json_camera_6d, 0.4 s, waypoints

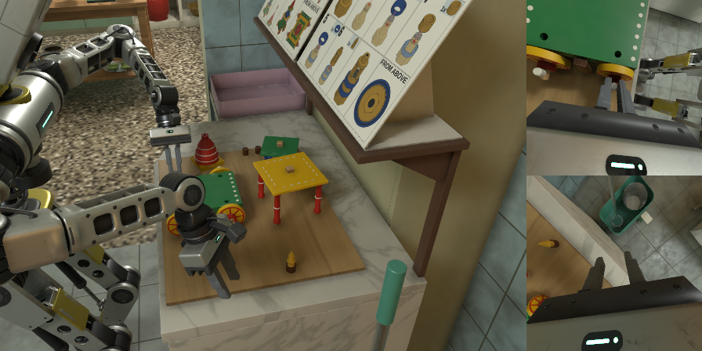R -65 199 811, 33 83 45, -32 55 -77, 36. L -247 -15 1230, 13 99 2, -98 13 -17, 12. Base. Camera 775, -1 -82 -58
{"right": {"position": [-0.065, 0.199, 0.811], "rotation": [0.889, -0.114, -0.444, -0.315, 0.551, -0.773], "gripper": 0.036}, "left": {"position": [-0.247, -0.015, 1.230], "rotation": [0.170, -0.006, -0.985, -0.977, 0.131, -0.169], "gripper": 0.012}, "base": [0.000, 0.000, 0.000]}

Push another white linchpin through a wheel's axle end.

{"right": {"position": [-0.065, 0.199, 0.811], "rotation": [0.889, -0.114, -0.444, -0.315, 0.551, -0.773], "gripper": 0.036}, "left": {"position": [-0.247, -0.011, 1.233], "rotation": [0.170, -0.006, -0.985, -0.977, 0.132, -0.169], "gripper": 0.000}, "base": [0.000, 0.000, 0.000]}
